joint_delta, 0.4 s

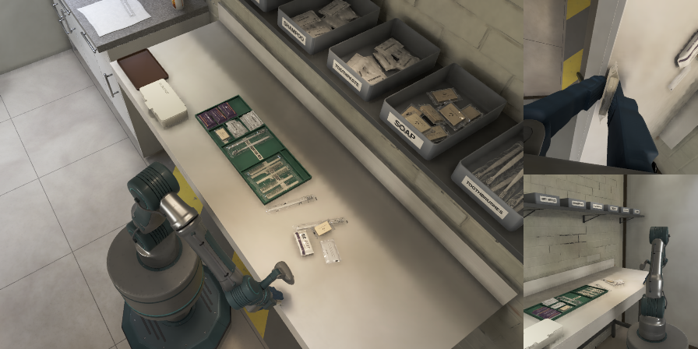R joints 75 13 116 40 50 -12, 271 -435 10, 50 0 -86, 86 2 50, 9. Torso joints 18. Base. Camera -61 -843 1422, 32 49 -81, 84 -55 0

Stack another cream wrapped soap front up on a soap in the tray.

R427459446356544696491
